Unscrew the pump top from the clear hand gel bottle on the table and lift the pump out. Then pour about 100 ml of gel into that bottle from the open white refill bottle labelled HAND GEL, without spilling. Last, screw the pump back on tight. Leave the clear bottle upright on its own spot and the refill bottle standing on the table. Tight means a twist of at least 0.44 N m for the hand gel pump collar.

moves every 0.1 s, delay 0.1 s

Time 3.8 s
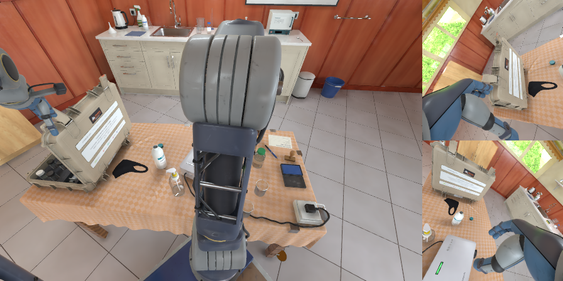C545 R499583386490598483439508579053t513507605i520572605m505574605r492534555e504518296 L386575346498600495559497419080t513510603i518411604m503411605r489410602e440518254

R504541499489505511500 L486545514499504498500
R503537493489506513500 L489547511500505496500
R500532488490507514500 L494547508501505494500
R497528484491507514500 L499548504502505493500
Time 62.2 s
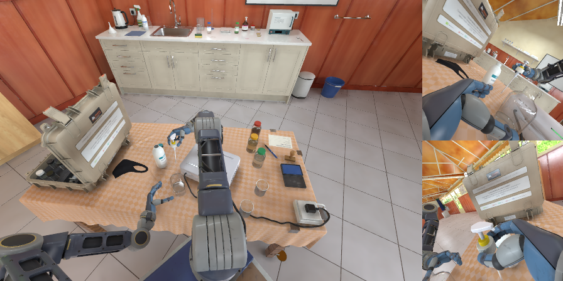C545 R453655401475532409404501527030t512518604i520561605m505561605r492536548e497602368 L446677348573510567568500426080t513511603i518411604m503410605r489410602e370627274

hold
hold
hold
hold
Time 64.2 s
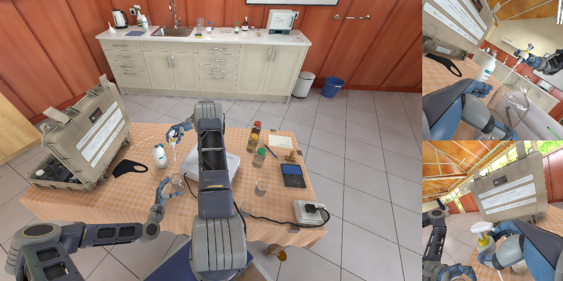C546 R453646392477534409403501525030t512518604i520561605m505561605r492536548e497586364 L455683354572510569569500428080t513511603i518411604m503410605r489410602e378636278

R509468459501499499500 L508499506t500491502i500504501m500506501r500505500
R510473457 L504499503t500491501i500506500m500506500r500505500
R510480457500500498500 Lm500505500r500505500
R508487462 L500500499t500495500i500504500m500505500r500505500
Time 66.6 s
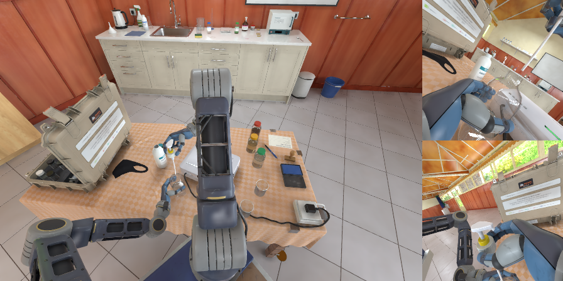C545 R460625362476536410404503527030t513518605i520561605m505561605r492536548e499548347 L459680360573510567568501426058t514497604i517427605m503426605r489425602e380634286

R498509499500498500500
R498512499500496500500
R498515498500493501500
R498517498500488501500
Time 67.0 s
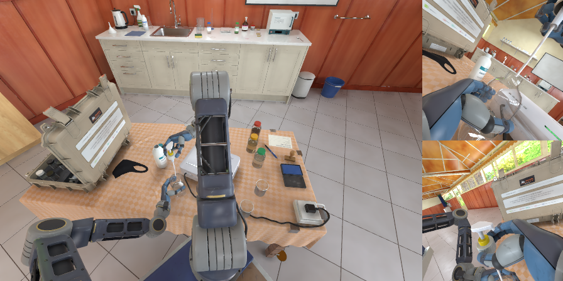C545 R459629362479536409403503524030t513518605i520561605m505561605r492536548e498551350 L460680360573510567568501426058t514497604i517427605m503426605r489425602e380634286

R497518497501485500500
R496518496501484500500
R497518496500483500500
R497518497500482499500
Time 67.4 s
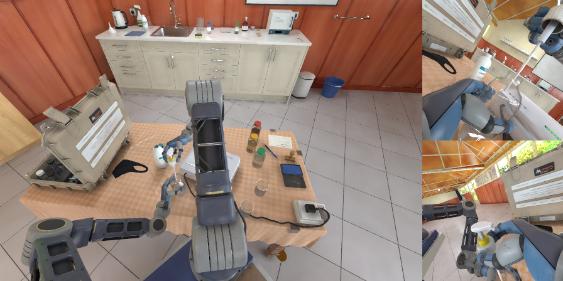C545 R459637361498536407400502503030t513518605i520561605m505561605r492536548e494560355 L460680360573510567568501426058t514497604i517427605m503426605r489425602e380634286

R498518497500482500500 Lt500448484i500532494
R498518496500483500500e479523507
R498518496500483500500t499507499
R498517497500484500500
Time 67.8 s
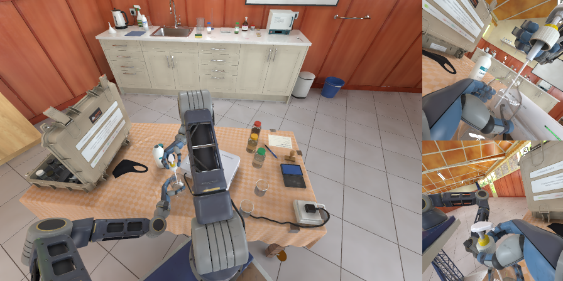C545 R458646360523535409403503476030t513518605i520561605m505561605r492536548e486570359 L460680360573510567568501426058t514498604i518427605m503426605r489425602e380634286

R498516498500485500500
R498515498501486500500
R499514498501488500500
R499512498500490500500
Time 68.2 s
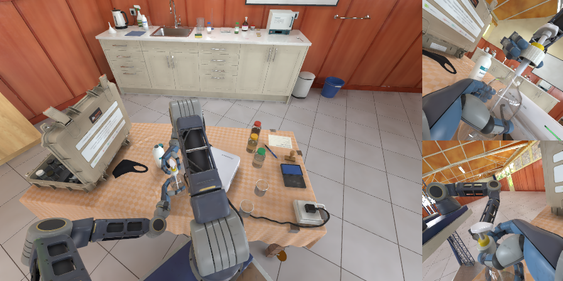C545 R458654360544536418411503454030t512518605i520561605m505561605r492536548e479579361 L460680360573510567568501426058t513498604i518427605m503426605r489425602e380634286

R499511498500492500500
R500507499500495500500
R501504499
Rt502507499
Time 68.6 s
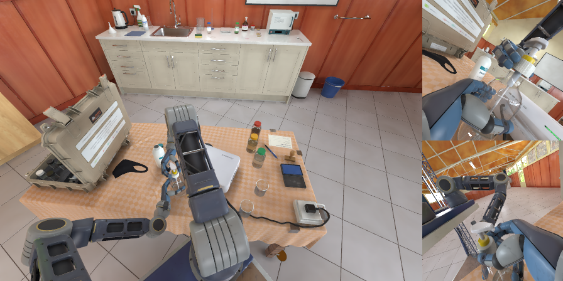C545 R458659360554535423418503443030t512518605i520561605m505561605r492536548e475584361 L460680360573510567568501426058t513498604i518427605m503426605r489425602e380634286

hold
hold
hold
hold
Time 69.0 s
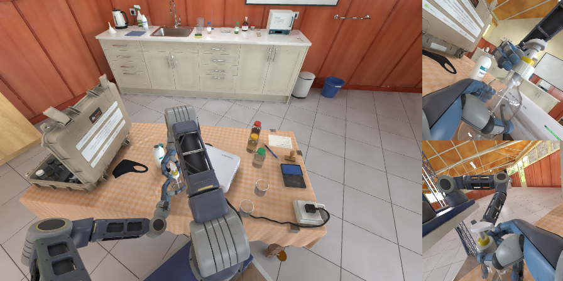C545 R458659360554535424418503443030t513518605i520561605m505561605r492536548e475585361 L460680360573510567568501426058t513498604i518427605m503426605r489425602e380634286

R500500500
R500501500
R500502499
R500503499
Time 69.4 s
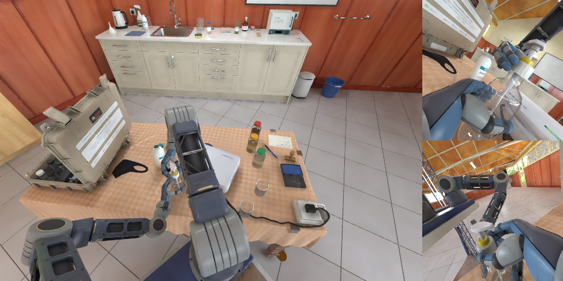C545 R458660360554535423418503443030t513518605i520561605m505561605r492536548e475585361 L460680360573510567568501426058t513498604i518427605m503426605r489425602e380634286

R500502499
R501501499
hold
hold
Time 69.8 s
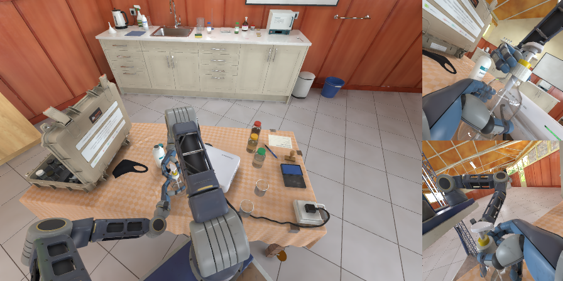C545 R458661360554535424418503443030t513518605i520561605m505561605r492536548e475586362 L460680360573510567568501426058t513498604i518427605m503426605r489425602e380634286

hold
hold
hold
R500501499t501509498i499496500m500496499
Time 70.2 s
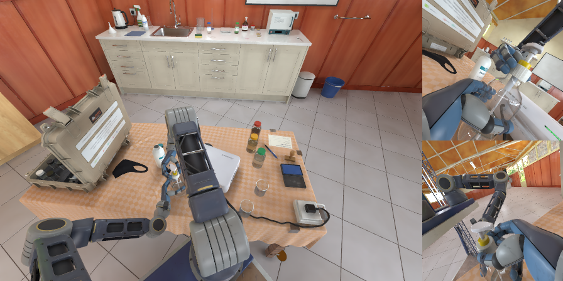C545 R458661360554535423418503443030t513518605i520561605m505561605r492536548e475586362 L460680360573510567568501426058t513498604i518427605m503426605r489425602e380634286

R500502499t501514496i499493499m500493498
R500503499t501517496i499491499m500492498
R501504499i499490498m500491498r499500499
Rt501516496i499491498m500492498 Lt500447484m501518496
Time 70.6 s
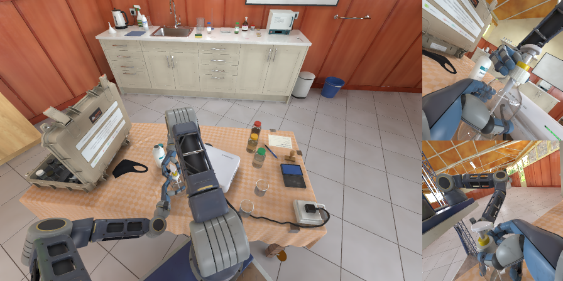C545 R458662360554535423418503443029t513519604i520561606m505561605r492536548e475587362 L460680360573510567568501426058t513498604i518427605m503426605r489425602e380634286

R501501499500501500500t501514496i499492498m500493498
R501500500500508500500t501511498i500494499m500495499
R503500500500516500500t501509498i500495499
R505499501500525500500m500496499
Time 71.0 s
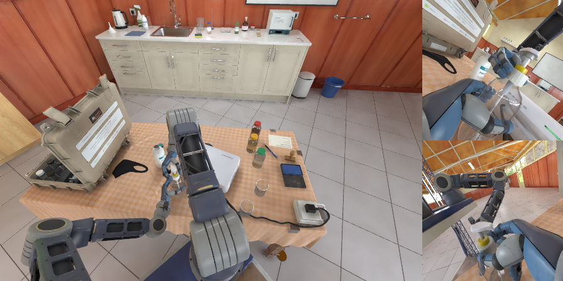C545 R458663360550535421415503448029t512518604i520560605m506560605r491536547e476588362 L460680360573510567568501426058t513498604i518427605m504426605r490425602e380634286

R506499501501532500500
R507499500500535500500e535481502
R507499499500536500500t502512498i499494499m499494499e534481500
R507499499500537500500t503513497i499493499m499493498e536480498
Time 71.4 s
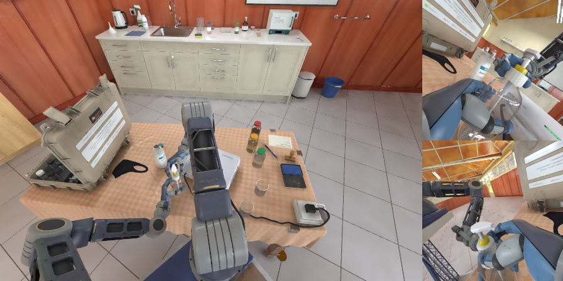C545 R459663360511535407401503489030t512518604i520561606m506561605r491536547e490581364 L460680359573510567567500426058t513498604i518427605m504426605r490425602e380634286

R507499498500536500500t503514497
R506499496501536500500t503513497m500493498
R506499496501536500500t502511498
R506499495500536500500t502510498i499494499m500494498
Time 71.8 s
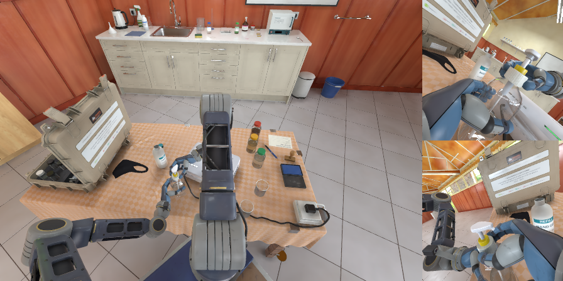C545 R459664360460536415410503543029t512519604i520561606m505561605r491536547e505573362 L460681359573510567567500426058t513498604i518427605m504426605r490425602e380634286

R505499495500536501500t502509498e531493493
R504499494500536501500t502508499m500495499e527496494
R503499494500535500500
R502499494500528500500
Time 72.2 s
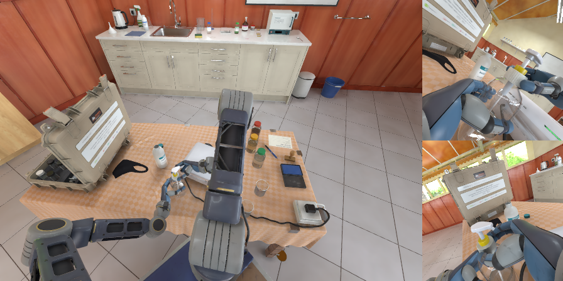C545 R460664359422535449446502584030t512519604i520561606m506561605r491536547e519569359 L460681359573510567567500426058t513498604i518427605m504426605r490425602e380634286

R502499495500520500500i500495499
R501499497500511500500t502507499m500496499
R501499498t502505499i500496499r501500501
Rt501504499m500497499r501499502
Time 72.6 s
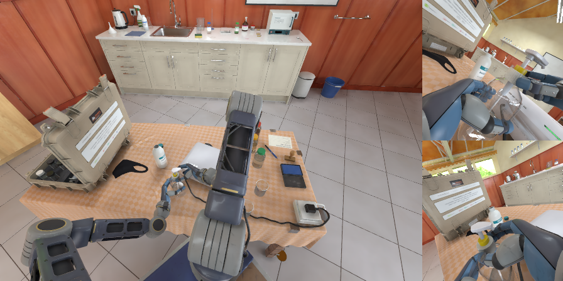C545 R460664359410536476475502597030t512519604i520561606m506561606r491536547e524571358 L460680359573510567567500426058t513498604i518427605m504426605r490425602e380634286

hold
Rt501506499i499495499m499496499r500499502
Ri499496499r500500501
Rt500502500i500499500m500499500r500500499
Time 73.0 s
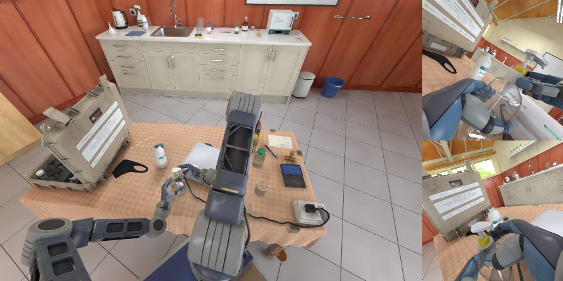C545 R460664359410536476475502597030t512518604i520561606m506561605r492535549e524571359 L460680359573510567567500426058t513498604i518427605m504426605r490425602e380634286

Rt500499500i500501500m501501500
Rt500496500i500503500m501503500
Rt500494500i500505500m500505500
Rt500493500i500508499m500508499r500499503
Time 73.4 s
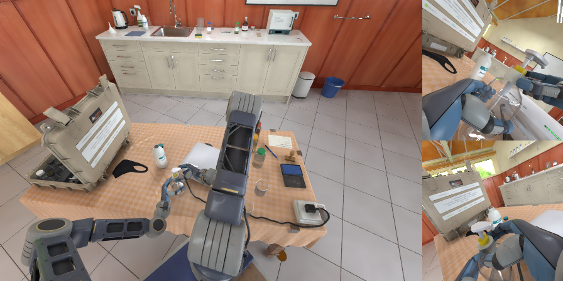C545 R460664359410535476475502597034t512517604i520564606m506563606r492535548e524571359 L459680359573510567568500426058t513498604i518427605m504426605r490425602e380634286

Ri500505499m499505499r500499505
Ri500502500
R500499499500499500500r500500504
R499499500500493500500i500499500m500499500
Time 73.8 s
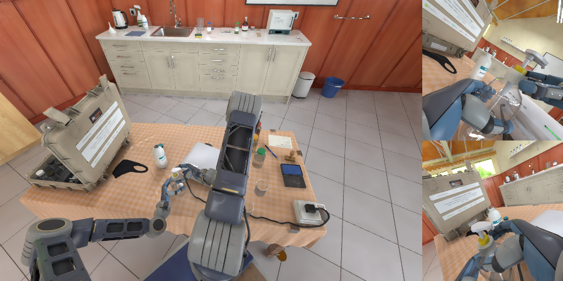C545 R460663359410535476475502597047t512510604i520570605m505570605r492534553e524571358 L459680360573510567568500426058t513498604i518427605m504426605r490425602e380634286

R499499501500486501500
R499499503500477502500
R498500504500469502500
R498500503500466501500
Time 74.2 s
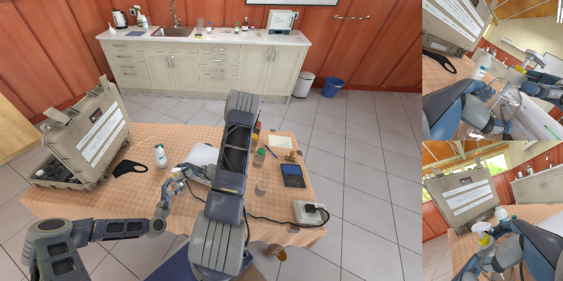C545 R460663359416534457455502589046t512510604i520569605m505569605r492534555e522570359 L459680360573510567568500426058t513498604i518427605m504426605r490425602e380634286

R497500502500465501500
R496500502500465501500
R496500501500465501500
R496499500500465501500
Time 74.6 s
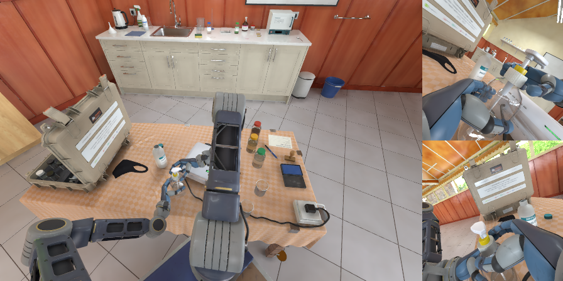C545 R460664359449533420416501554046t512510604i520569605m505569605r492534555e511573362 L459680360573510567568500426058t513498604i518427605m504426605r490425602e380634286

R495499500500466500500
R495499500500466500500e461519504
R495499499500466500500 Lt502447484r501509499
R495499498500466500500
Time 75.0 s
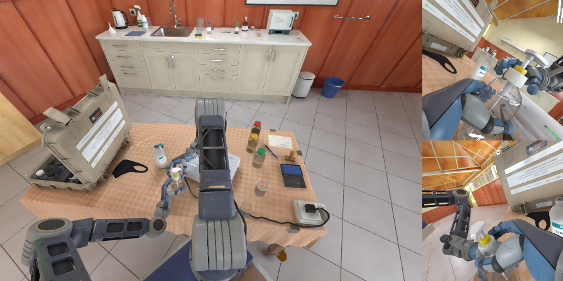C545 R459664359496533405400500504046t512510604i520569605m505569605r492534555e496581365 L459680359573510567568500426058t513498604i518427605m504426605r490425602e380634286

R495499498500467500500
R496499498500473500500
R498499498500481500500t500505500i500495500m500496500
R499499498500490500500
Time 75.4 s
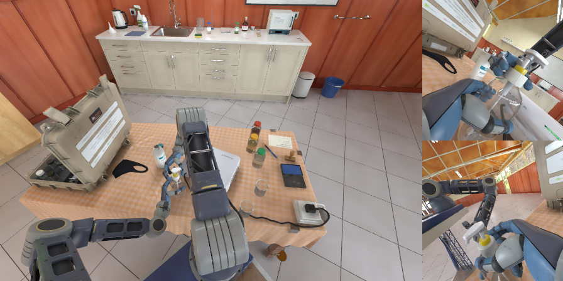C545 R459664359541532415410500457046t512510604i520569605m505569605r492534555e481588364 L460680359573510567568500426058t513498604i518427605m504426605r490425602e380634286

R500500498t500505500i500495500m500496500
R500500499500501501500t500504500i500495500m500496500
R501499499500502501500t500504500i500495500m500496500
R501499499500502500500i500497500m500496500
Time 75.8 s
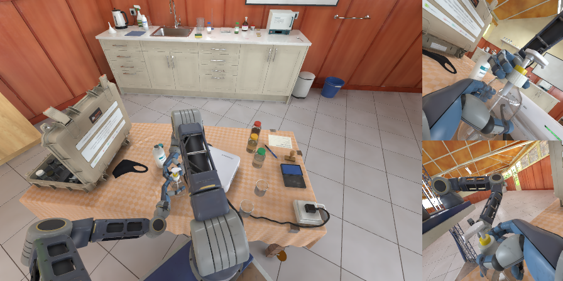C545 R458664359547532418413500450035t512515604i520563605m505564605r492534555e479590364 L460680359573510567568500426058t513498604i518427605m504426605r490425602e380634286

R501499500500503500500t501503500i499499500m500499500
R502499500500509500500t501509498i499496499m500497499r500500498
R503499500500516500500t501515496i499493498m500494498
R504499501500524500500m500493498r500500498
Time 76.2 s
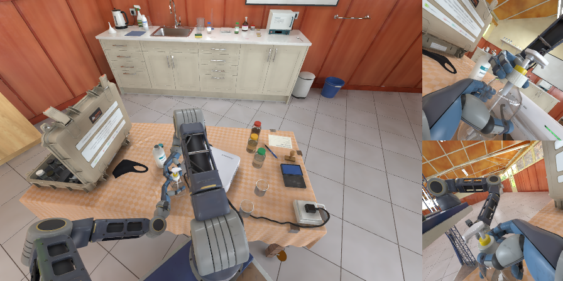C545 R459664359541532415410500456031t513518604i520561605m505562605r492534555e481589364 L460680360573510567568500426058t513498604i518427605m504426605r490425602e380634286

R505499501501530500500t501515496i499490498m500491497r500500498e530484502
R505499500501533500500t501514497r500500498e532481500
R506499500500534500500r500500498e535483499
R506499499500534500500m499491498r500500498
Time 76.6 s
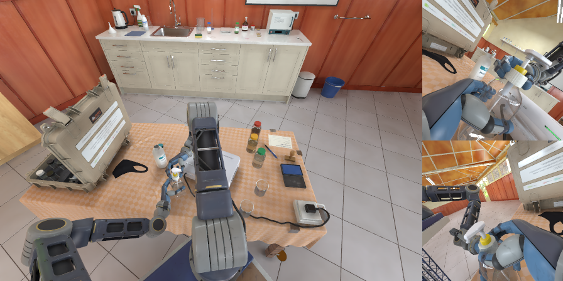C545 R459664359503533406400500497028t512520604i520560605m506562605r492534552e494582365 L460680360573510567567500426058t513498604i518427605m504426605r490425602e380634286

R506499498500534500500
R506499498500534500500r500500498
R506500497501534500500
R505500496501534500500e533490492
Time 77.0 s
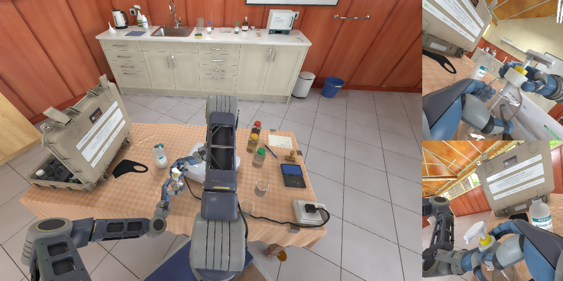C545 R459664359455532417412500547028t512520604i520560605m505562605r492534550e510575362 L460680360573510567567501426058t513498604i519427605m504426605r490425602e380634286

R505499496500534500500t502513497i499492498r500501498e530494492
R505499495500534500500m500492497e530499493
R504499495500533500500t502512497e527504495
R503500495500527500500m500492498r499501499
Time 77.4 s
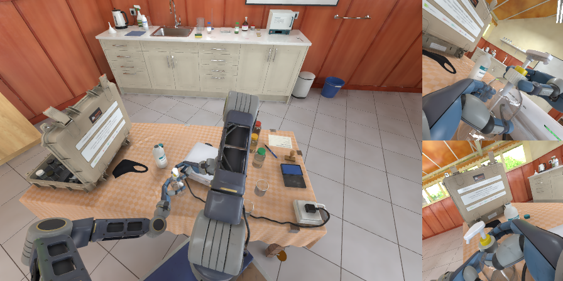C545 R460664359420532450447500585029t512520604i520561605m505562605r492535547e524572359 L460680360573510567567501426058t513498604i519427605m504427605r490425602e380634286

R502500496501519500500t502513497
R502500498501510500500
R502499499500504500500t501514497i499491498m499491497
hold
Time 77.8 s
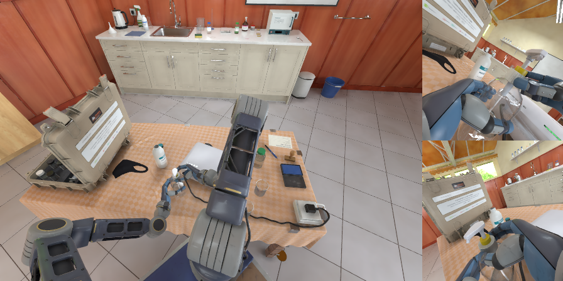C545 R460664358409533476474500597029t513520604i520561605m506562605r491536547e529575358 L460680360573510567567501426058t513498604i519427605m504427605r490425602e380634286

Rt501513497
hold
hold
Rt501512497i500492498m500492497
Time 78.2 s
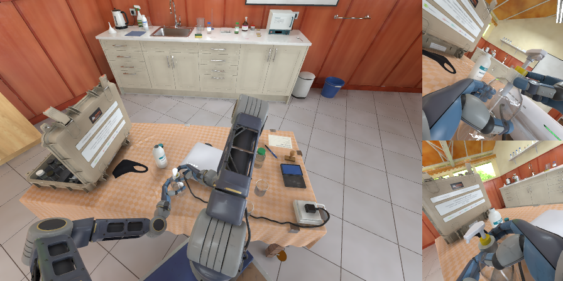C545 R460664358408533477475500597029t513520604i520561605m505562605r491536547e529575358 L460680360573510567567501426058t513498604i519427605m504427605r491425602e380634286

Lt503447484m499518497r500510500
Rm500492498
Rt500512497i499492499
hold
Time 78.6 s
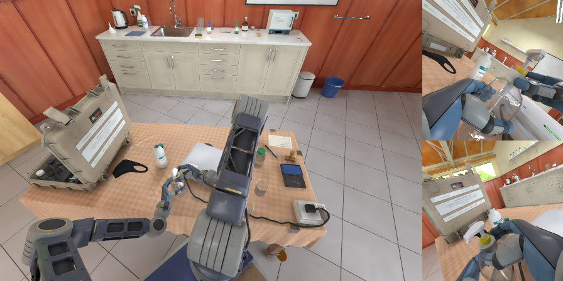C545 R460664358408533477475500597029t513520604i521560605m505562605r491536547e529575358 L460680360573510567567501426058t513498604i519427605m504427605r490425602e380634286

Rt500508498i499494499m500494498
Rt500502499i500498499m500498499
Rt500499500i500501500m500501500
Rt500497500i500503500m500503500
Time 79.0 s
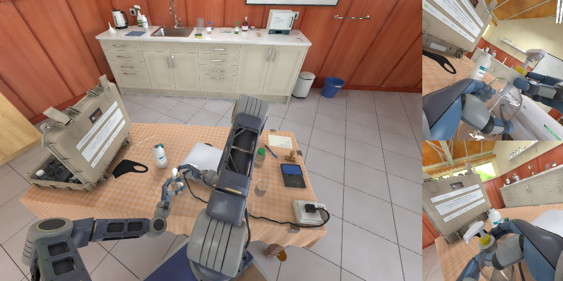C545 R460664358408533477475500597030t512519604i521561605m506562605r491536547e529575358 L460680360573510567567501426058t513498604i519427605m504427605r490425602e380634286

Rt500494500i500505500m500505500
Rt500491500i500507499m500507499r500499504
R500499499i499506500m500504500r501498506
Rt500496500i499502500r501498507
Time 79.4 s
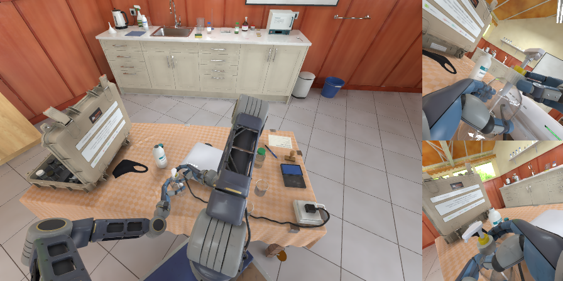C545 R460664358408533477475500597041t512513604i521567605m506568605r491535547e530575358 L459680360573510567568501426058t514498604i518427605m503427605r490425602e380634286

R500499499500498500500
R499499500500491500500r500500503
R499499502500483500500
R499499503500474500500
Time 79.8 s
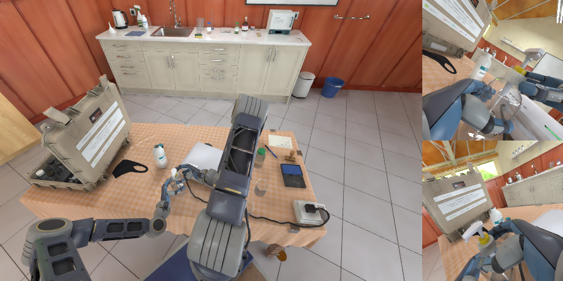C545 R460664358410533471470500595047t512509604i520569605m506570605r492534554e529574358 L459680360573510567568501426058t514498604i518427605m503427605r490425602e380634286

R498500504500466500500
R497500503501462500500
R496499501501462500500
R496499499501462499500
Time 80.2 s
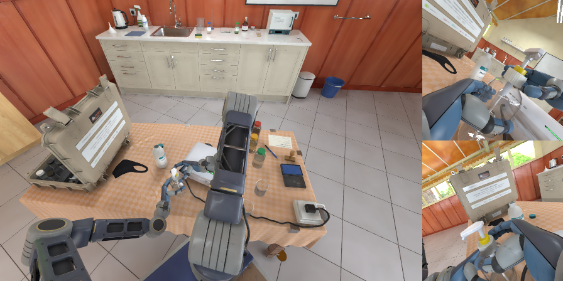C545 R460664359433533433429499570047t512509604i520569605m506569605r492534555e520573360 L459681360573510567568501426058t514498604i518427605m503427605r490425602e380634286

R495499497501462499500e458512508
R496499495502463499500e457512506
R497499495502463499500
R498498495502462500500
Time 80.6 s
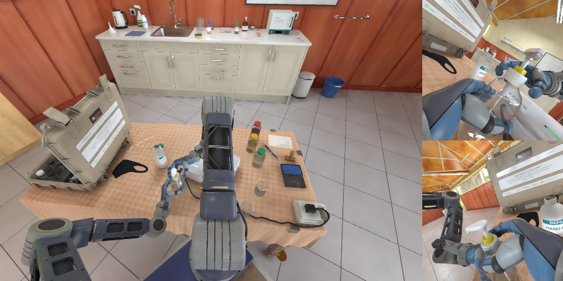C545 R460664357481535408402500520047t512509604i520569605m506569605r492534555e502577364 L459681360573510567568501426058t514498604i518427605m503427605r490425602e380634286

R500499495502464500500
R501499496501472500500
R501500496501480501500t500506500i500495500m500495500
R501500496501490501500
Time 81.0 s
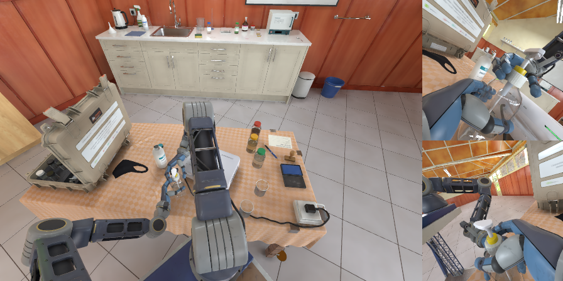C545 R461664356529537412405501469047t512509604i520569605m506569605r492534555e487582364 L459681359573510567568501426058t514498604i518427605m503427605r490425602e380634286

R502501495i500495500m500495500
R502501495500500500500t500504500i500495500m500495500
R502502495500500500500t500504500i500495500m500495500
Ri500495500m500495500
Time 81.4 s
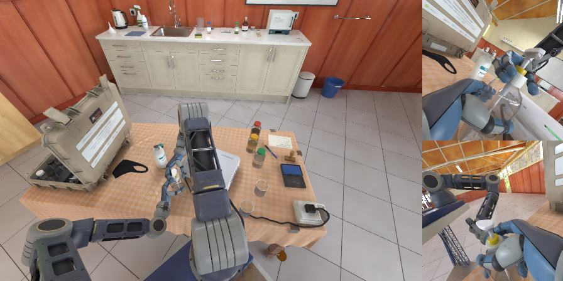C545 R461664356537539416408500460035t512515604i520563605m506563605r492534554e485583364 L460681359573510567568501426058t513498604i518427605m503427605r490425602e380634286

Rt500503500i500495500m500495500
Rt500503500i500495500m500495500
Rt500504500i500495500m499500500
Ri500499500
